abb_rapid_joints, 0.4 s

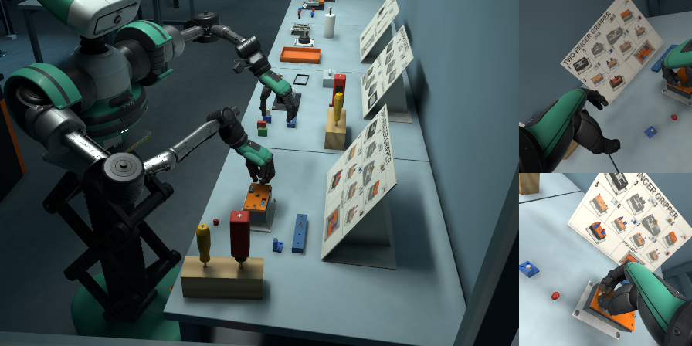R joints 72 14 -81 98 -144 80 -114, 474 103 93, 0 0 -100, 96 29 0, 8, tips 15 36 125, 23 60 126, 6 58 126, -9 41 61, -20 39 55. L joints 91 88 -81 130 67 -67 46, 440 298 205, 1 0 -100, -100 1 -1, 70, tips 15 -4 124, 24 -90 125, 6 -89 125, -10 -40 66, -21 -39 59. Torso joints 297. Base. Camera 975 -943 883, -36 75 -55, 90 43 0
T_ROB_R: MoveAbsJ [72.4,13.7,-81.3,97.9,-144.0,79.8,-114.0], vmax, fine, tool0;
T_ROB_R: g_MoveTo 7.9;
T_ROB_R: Set_thumb [14.5,35.8,124.5];
T_ROB_R: Set_index [23.3,59.6,125.9];
T_ROB_R: Set_middle [5.7,57.8,125.8];
T_ROB_R: Set_ring [-9.4,40.7,60.6];
T_ROB_R: Set_little [-20.2,38.7,54.9];
T_ROB_L: MoveAbsJ [90.7,87.7,-80.8,129.9,67.4,-67.0,46.4], vmax, fine, tool0;
T_ROB_L: g_MoveTo 70.4;
T_ROB_L: Set_thumb [15.3,-4.2,124.3];
T_ROB_L: Set_index [23.6,-89.5,125.2];
T_ROB_L: Set_middle [6.0,-89.5,125.4];
T_ROB_L: Set_ring [-9.8,-39.8,65.9];
T_ROB_L: Set_little [-21.2,-39.2,59.3];
Set_torso [297.4];
Set_base [0.0,0.0,0.0];

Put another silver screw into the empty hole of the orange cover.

T_ROB_R: MoveAbsJ [72.3,13.5,-81.4,98.0,-144.1,80.0,-113.8], vmax, fine, tool0;
T_ROB_R: g_MoveTo 8.2;
T_ROB_R: Set_thumb [14.7,35.9,124.5];
T_ROB_R: Set_index [23.2,59.5,125.9];
T_ROB_R: Set_middle [5.7,58.1,125.8];
T_ROB_R: Set_ring [-9.6,40.9,60.5];
T_ROB_R: Set_little [-20.2,39.4,54.7];
T_ROB_L: g_MoveTo 70.6;
T_ROB_L: Set_thumb [15.4,-4.2,124.3];
T_ROB_L: Set_index [23.4,-89.6,125.3];
T_ROB_L: Set_middle [6.0,-89.6,125.4];
T_ROB_L: Set_ring [-9.8,-40.0,65.9];
T_ROB_L: Set_little [-21.2,-39.1,58.4];
